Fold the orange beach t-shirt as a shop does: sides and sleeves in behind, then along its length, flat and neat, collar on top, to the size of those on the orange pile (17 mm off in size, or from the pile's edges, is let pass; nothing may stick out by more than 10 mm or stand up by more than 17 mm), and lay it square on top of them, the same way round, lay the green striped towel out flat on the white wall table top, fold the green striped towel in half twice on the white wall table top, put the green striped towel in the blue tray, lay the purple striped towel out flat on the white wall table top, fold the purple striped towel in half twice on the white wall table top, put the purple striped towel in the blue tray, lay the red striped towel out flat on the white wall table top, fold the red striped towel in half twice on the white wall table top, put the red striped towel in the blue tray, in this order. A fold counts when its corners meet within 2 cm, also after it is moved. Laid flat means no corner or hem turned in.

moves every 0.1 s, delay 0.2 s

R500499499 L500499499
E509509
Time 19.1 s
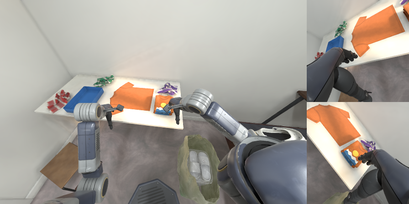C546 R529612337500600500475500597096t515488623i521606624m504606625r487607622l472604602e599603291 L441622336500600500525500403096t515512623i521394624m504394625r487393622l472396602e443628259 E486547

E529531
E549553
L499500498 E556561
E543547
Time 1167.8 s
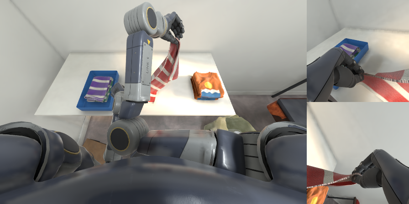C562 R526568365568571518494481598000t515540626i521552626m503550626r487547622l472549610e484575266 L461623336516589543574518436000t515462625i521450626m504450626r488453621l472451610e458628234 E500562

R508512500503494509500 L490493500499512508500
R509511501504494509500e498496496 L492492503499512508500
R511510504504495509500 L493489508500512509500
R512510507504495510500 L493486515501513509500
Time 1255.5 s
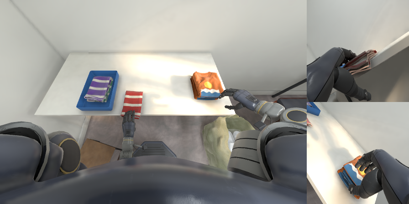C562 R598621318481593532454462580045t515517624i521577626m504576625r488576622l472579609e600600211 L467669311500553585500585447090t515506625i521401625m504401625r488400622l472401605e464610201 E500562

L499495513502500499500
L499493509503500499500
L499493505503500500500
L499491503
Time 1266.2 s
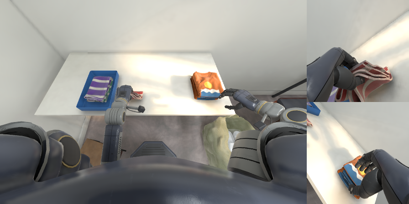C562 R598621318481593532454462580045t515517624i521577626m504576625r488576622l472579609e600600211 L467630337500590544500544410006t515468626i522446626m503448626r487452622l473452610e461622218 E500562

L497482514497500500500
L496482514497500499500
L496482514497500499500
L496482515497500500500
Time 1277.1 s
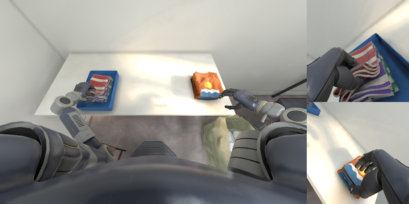C562 R598621318481593532454463580045t515517624i521577626m504576625r488576622l472579609e600600210 L401642348500594535500535406005t515468626i522446626m503448626r487452622l473452610e443629249 E500562

L500500499
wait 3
L499499499
hold
hold
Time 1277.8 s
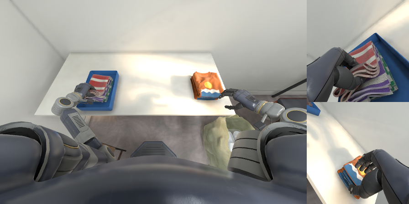C562 R598621318481593532454463580045t515517624i521577626m504576625r488576622l472579609e600600210 L401643348500593536500536407005t515468626i522446626m503448626r487452622l473452610e444629249 E500562

L499500499
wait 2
Lt502477492i499510496m501504497r500499500l499497500
L499499498499500500500t501492496i499497499m500493499r499488501l498491501
L499499496498500500500t501509499i499482501m500486500r499479500l498479501
L500499496497500500500t500516499i499481500m500483500r500478500l499476500
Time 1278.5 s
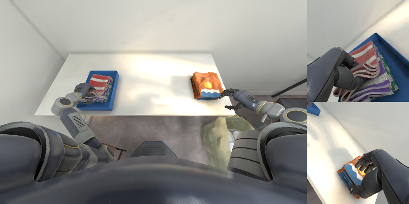C562 R598621318481593532454463580045t515517624i521577626m504576625r488576622l472579609e600600210 L401643348500593536500536407006t515467625i522446626m504447626r487450622l472450610e444629249 E500562

L500499495497500500500t500517500i500481499m501485500r501487499l501482499
L500499495496500500500t500509500i500491499m500489500r501491499l502490499
L499499494496500500500t500502500i500497499
L499499494496500500500i500501500m500498500
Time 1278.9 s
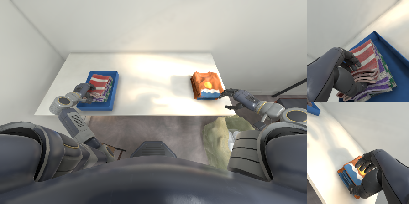C562 R598621318481593532454463580045t515517624i521577626m504576625r488576622l472579609e600600210 L401643346500595532500532405042t515482624i521424626m504427625r487427622l471424610e443629249 E500562

L500499493495500500500
L500499494495500500500
L500499494495500500500
L500499494495500500500
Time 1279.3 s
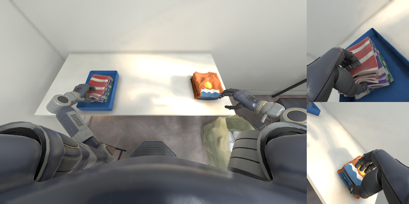C562 R598621318481593532454463580045t515517624i521577626m504576625r488576622l472579609e600600210 L401643343500597525500525403044t515483624i521423626m504423626r487423621l472422610e442629250 E500562

L500499495496500500500
L499499495497500500500
L499499495497500500500
L499499497498500500500
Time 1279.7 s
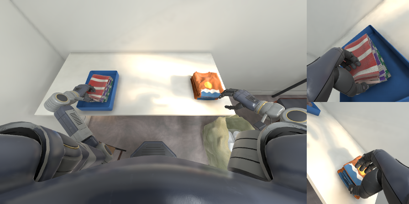C562 R598621318481593532454463580045t515517624i521577626m504576625r488576622l472579609e600600210 L401642341500598518500518402044t515483624i521423626m504423626r487423621l472422610e440629251 E500562

L500500498
hold
hold
hold
hold
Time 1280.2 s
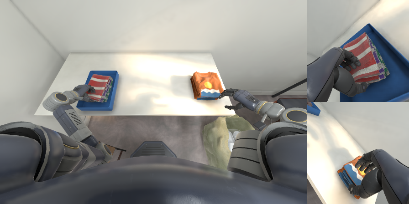C562 R598621318481593532454463580045t515517624i521577626m504576625r488576622l472579609e600600210 L401642340500599516500516401044t515483624i521423626m504423626r487423621l472422610e440629251 E500562

Rr500501500 L500499499l500499500
Rt500491500i500508500m500509500r500509500l500509500 L500496499t500509500i500491500m500491500r500491500l500490500
R499498498t500483500i500517500m500517500r500516500l500516498 L500492498t500517500i500483500m500483500r500483500l500483497
R499498497t500477500i500523500m500522500r500522500l500519494 L499487497t500524500i500477500m500478500r500481500l500481494
R499497497500501500500t500479498i500520498m500521499r500521500l500514494 L499484496501500500500t500520498i500480498m500479499r500482500l501489495
R499497496 L499482495t500512498l500493496
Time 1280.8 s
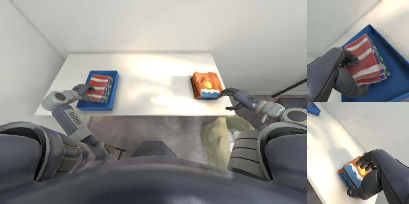C562 R598621318481593532454463580070t515505625i521590626m504589626r488589622l472593608e600600210 L401640340500599516500516401070t515495625i521410626m504411626r487410622l472408608e439629252 E500562

R498497496500501500500m500506500l499506497 L500482494501500500500r500493500l499494497
R498498495500502500500 L502484492502500500500r500496500l499496498
R498498495 L504486489502500499500t500501500l500497499
R498498495501501500500 L507487486502500499500
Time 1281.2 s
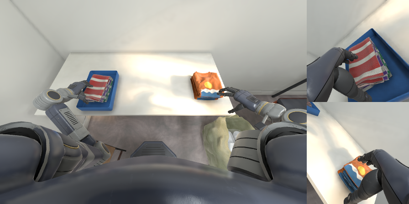C562 R597620316481593532455463581096t515488623i521602625m504606625r488606622l472603603e599599209 L401633338499598518500518402096t515512623i521397625m504394625r487395622l472397603e437629253 E500562

R497498495501501500500 L509487485502500500500
R497498496500502500500 L511487484502500500500
R498498496 L512489484502500500500
R498498495500502500500 L512490483502500500500
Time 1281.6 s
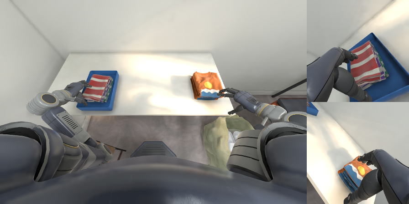C562 R596619315482592533457462582096t515488623i521602625m504606626r488606622l472604602e597600207 L404627332500598521500521402096t515512623i521397625m504394625r487393622l473397603e440629251 E500562

R497498494 L512491483502500500500
R497498495500501500500 L512492484502500500500
R497498495500501500500 L512493485502500500500
R497498495500502500500 L512494485502501499500
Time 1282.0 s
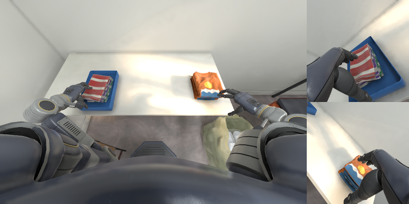C562 R595619313483593534459462583096t515488623i521602625m504606626r488606622l472604602e595600205 L410623326499597524501524403096t515512623i521397625m504394625r487393622l473397603e446630248 E500562

R496498495500502500500 L512494485502501499500
R496498495500502500500 L512494485
R496498494500502500500 L513495486501500500500
R496498494500502500500 L514496485502500500500
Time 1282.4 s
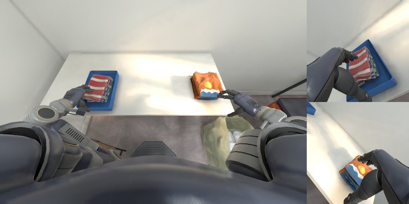C562 R594618311484593534461462584096t515488623i521602625m504606626r488606622l472604602e592600203 L415620319500596527500527404096t515512623i521397625m504394625r487393622l473397603e453629245 E500562

R496498495500502500500 L514496485502500500500
R496499495 L513496486502500500500e525494494
R496499495500501500500 L512498488
R497499496500501500500 L509499491
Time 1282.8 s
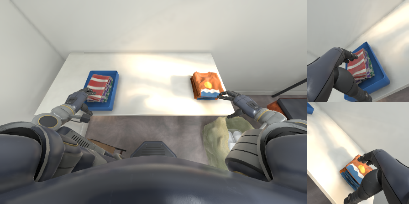C562 R592618309485593534464462585096t515488623i521602625m504606626r488606622l472604602e589600201 L421618313499596530500530404096t515512623i521397625m504394625r487393622l473397603e463628241 E500562

R497499497500501500500 L507499494501500500500
L503500496
hold
hold
